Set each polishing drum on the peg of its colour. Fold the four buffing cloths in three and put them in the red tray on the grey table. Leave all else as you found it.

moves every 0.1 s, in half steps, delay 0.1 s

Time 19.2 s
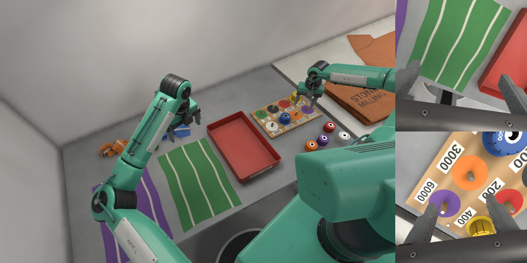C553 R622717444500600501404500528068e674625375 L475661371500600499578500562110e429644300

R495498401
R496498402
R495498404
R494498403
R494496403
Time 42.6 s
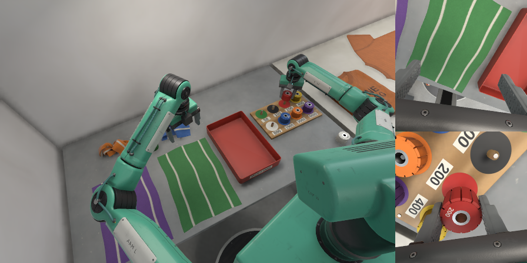C553 R606720464500600500404500529049e654667384 L475661371500600499578500562110e428644300

R500514496
R499516497
R499516497
R499516497
R500516496
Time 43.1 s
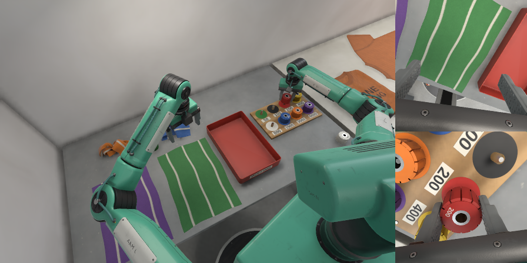C553 R606725464500600500404500529049e654668383 L475661371500600499578500562110e428644300

R500514496
R499514497e488516500
R498508496
hold
hold
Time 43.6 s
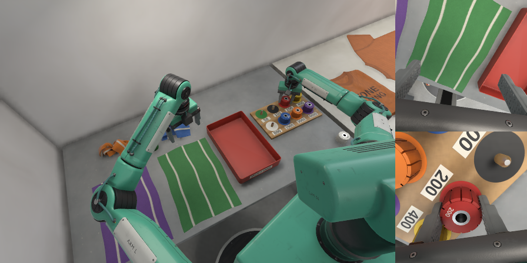C553 R606729464500600500404500529049e653671383 L475661371500600499578500562110e428644300

R500498496
R500500496
hold
R498498496
hold
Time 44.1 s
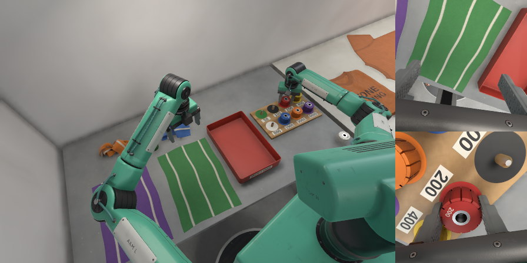C553 R606730464500600501404500529049e653671383 L475661371500600499578500562110e428644300

hold
R498496496500498500519
hold
hold
hold
hold
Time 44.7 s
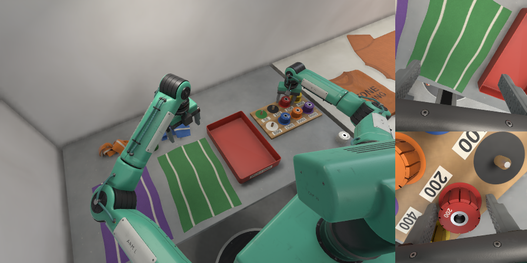C553 R606730464500600500404500528068e653671383 L475661371500600499578500562110e428644300

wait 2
R502458497
R508422491
R526426469
R548456445500502500500e564454468
R558480435e579424459
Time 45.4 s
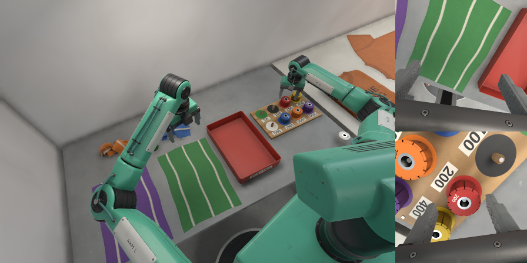C553 R610718460500600501404500528068e663661379 L475661371500600499578500562110e429644300

R559494433e574372470
R554498434e553324486
R547498437e520312498 Le503504502
R547498437499500502500e499338495
R557494434
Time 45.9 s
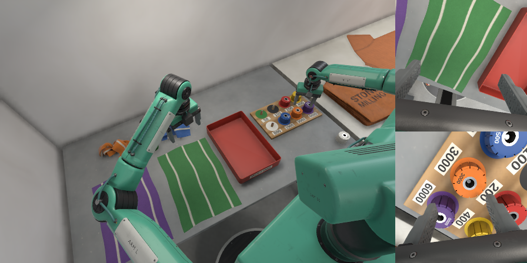C553 R622717445501600501404501528068e674626376 L475661371500600499578500562110e429644300

R565498425
R567496424
R566498423
R563498423
R562498425
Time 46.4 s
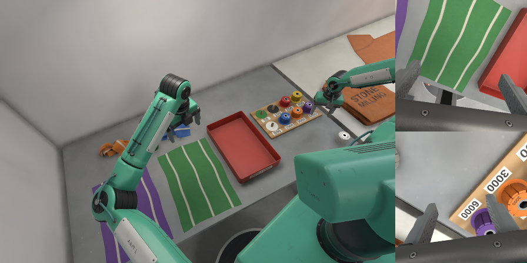C553 R639717426500600501404499528068e672595369 L475661371500600499578500562110e429644300

R562498425
R562500425
R561504427
R554516434
R534548455
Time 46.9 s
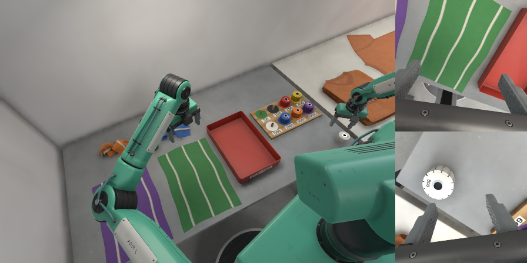C553 R656717407500600501404500528068e672583360 L475661371500600499578500562110e429644300

R515572479
R505564491
R502540497
R499520497500500500500
R498510496
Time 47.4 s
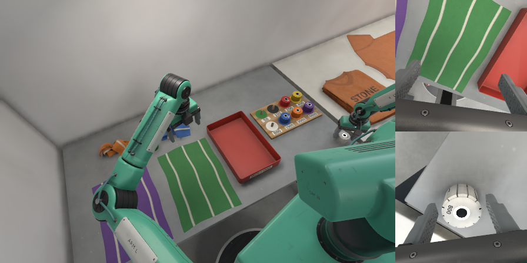C553 R661731401500600501404500528068e673591365 L475661371500600499578500562110e429644300

R499502497
hold
hold
hold
R499498497500500500465
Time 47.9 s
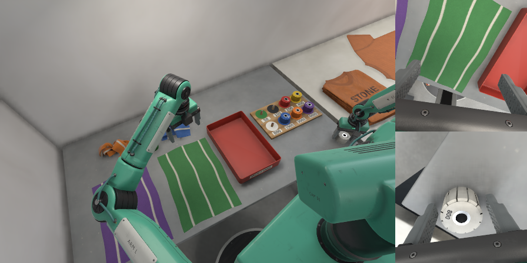C553 R661733401500600501404500528068e673593366 L475661371500600499578500562110e429644300

hold
hold
hold
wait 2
R501478498
R501454498
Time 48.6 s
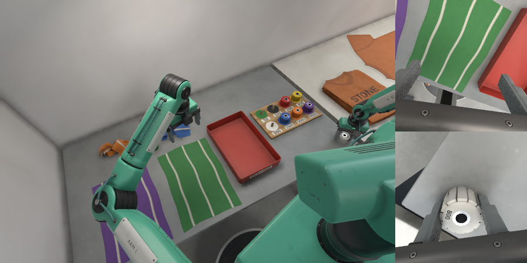C553 R661733401500600500404500528049e673593366 L475661371500600499578500562110e429644300

R499432497
R492422498
R468434506
R444458515
R428480522
